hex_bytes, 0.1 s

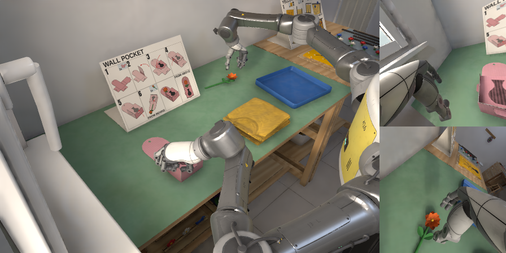R 240 773 1431, -13 99 -8, 85 16 51, 67, tips 12 10 134, 26 92 135, 7 93 135, -11 44 72. L -39 710 664, -18 97 18, 98 20 -7, 31, tips 14 -18 123, 16 -83 124, 6 -47 80, -11 -43 72. Base. Camera 858, 1 64 77, 100 -2 0

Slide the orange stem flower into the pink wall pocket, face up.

80880E86F8008008005A8800800800800800800800800800800800800800800800800800800B45800800800800800800800800800800800800800800800
